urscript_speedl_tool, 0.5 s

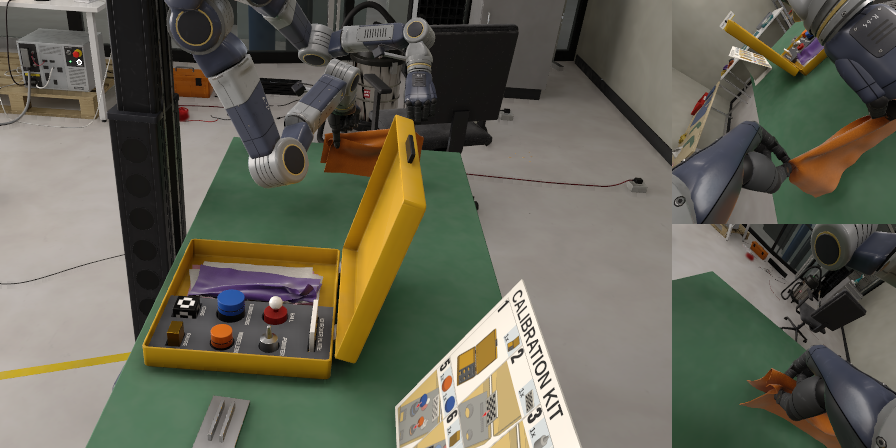R 40 656 1549, 5 100 1, 6 -1 100, 0, tips 15 40 122, 16 55 124, 7 45 63, -10 43 56, -22 41 51. L 224 605 1539, 7 100 -2, 6 2 100, 0, tips 14 -45 122, 17 -54 124, 7 -45 63, -10 -43 56, -22 -42 51. Base. Camera 771, 3 50 87, 100 -6 0

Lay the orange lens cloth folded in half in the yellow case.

speedl(in_tool([0.002, -0.004, -0.002, 0.00, 0.00, 0.00]), a=5) # right
rq_move(255) # right
set_thumb([0.000, 0.000, 0.000]) # right
set_index([0.000, 0.000, 0.000]) # right
set_middle([0.000, 0.000, 0.000]) # right
set_ring([0.000, 0.000, 0.000]) # right
set_little([0.000, 0.000, 0.000]) # right
speedl(in_tool([0.002, -0.004, -0.002, 0.00, 0.00, 0.00]), a=5) # left
rq_move(255) # left
set_thumb([0.000, 0.000, 0.000]) # left
set_index([0.000, 0.000, 0.000]) # left
set_middle([0.000, 0.000, 0.000]) # left
set_ring([0.000, 0.000, 0.000]) # left
set_little([0.000, 0.000, 0.000]) # left
set_base([-0.126, -0.170, 0.000])
